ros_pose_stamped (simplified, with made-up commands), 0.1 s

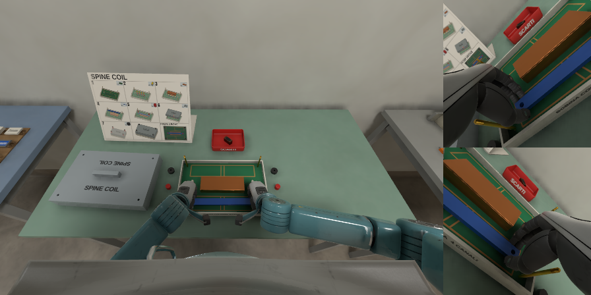R 332 -114 32, 0 0 -100, 100 0 0, 20, tips 15 29 124, 24 65 125, 7 65 125. L 332 109 32, 0 0 -100, -100 0 0, 20, tips 15 -28 124, 23 -63 125, 6 -63 125. Base. Head 0 53. Camera 101 0 668, 60 0 -80, 0 -100 0
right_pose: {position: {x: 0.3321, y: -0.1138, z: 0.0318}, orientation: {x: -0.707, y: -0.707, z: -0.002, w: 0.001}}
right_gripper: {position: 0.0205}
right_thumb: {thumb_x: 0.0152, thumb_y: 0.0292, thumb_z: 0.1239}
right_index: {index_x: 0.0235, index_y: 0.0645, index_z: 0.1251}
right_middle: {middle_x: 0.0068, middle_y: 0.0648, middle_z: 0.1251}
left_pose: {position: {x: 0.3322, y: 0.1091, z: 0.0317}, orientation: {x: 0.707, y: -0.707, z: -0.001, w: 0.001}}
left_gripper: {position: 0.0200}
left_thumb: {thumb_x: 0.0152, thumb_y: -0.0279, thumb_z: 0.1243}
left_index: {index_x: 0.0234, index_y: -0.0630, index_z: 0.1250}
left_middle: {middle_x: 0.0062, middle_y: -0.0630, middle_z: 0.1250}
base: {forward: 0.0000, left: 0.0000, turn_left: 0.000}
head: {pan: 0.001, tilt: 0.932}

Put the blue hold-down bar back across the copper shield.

right_pose: {position: {x: 0.3321, y: -0.1138, z: 0.0488}, orientation: {x: -0.707, y: -0.707, z: -0.002, w: 0.001}}
right_gripper: {position: 0.0056}
right_thumb: {thumb_x: 0.0160, thumb_y: 0.0356, thumb_z: 0.1225}
right_index: {index_x: 0.0231, index_y: 0.0616, index_z: 0.1244}
right_middle: {middle_x: 0.0066, middle_y: 0.0616, middle_z: 0.1242}
left_pose: {position: {x: 0.3332, y: 0.1091, z: 0.0487}, orientation: {x: 0.707, y: -0.707, z: -0.001, w: 0.000}}
left_gripper: {position: 0.0053}
left_thumb: {thumb_x: 0.0162, thumb_y: -0.0368, thumb_z: 0.1222}
left_index: {index_x: 0.0229, index_y: -0.0593, index_z: 0.1239}
left_middle: {middle_x: 0.0062, middle_y: -0.0589, middle_z: 0.1239}
base: {forward: 0.0000, left: -0.0001, turn_left: 0.000}
